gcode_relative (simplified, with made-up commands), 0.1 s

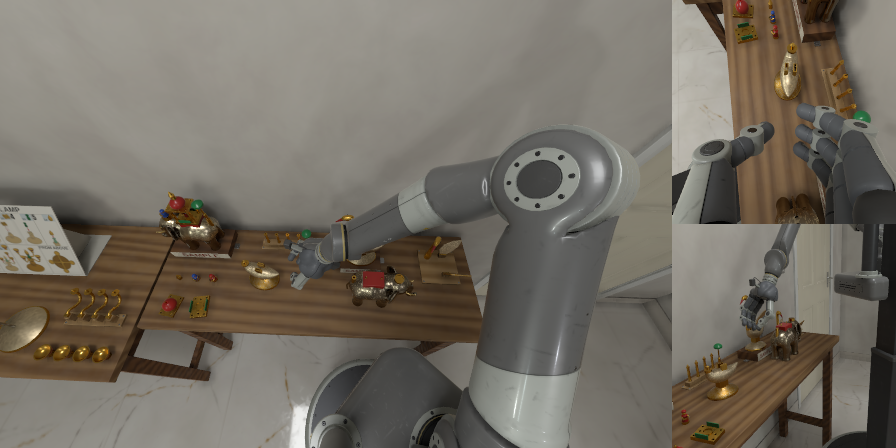R 155 522 1028, -25 47 -85, 88 48 1, 27, tips 0 -25 174, 30 25 178, 0 26 177, -30 25 177. Base. Head 43 56. Camera -8 205 1777, 41 38 -83, 68 -73 0

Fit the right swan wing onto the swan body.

G91 G1 X15.8 Y-16.2 Z5.9 A0.2 B-0.3 C0.5 S21.8
M100 (thumb) 0.0 10.4 -3.6
M100 (index) 0.0 -5.9 -1.6
M100 (middle) 0.0 -4.8 -1.7
M100 (ring) 0.0 -4.1 -1.6
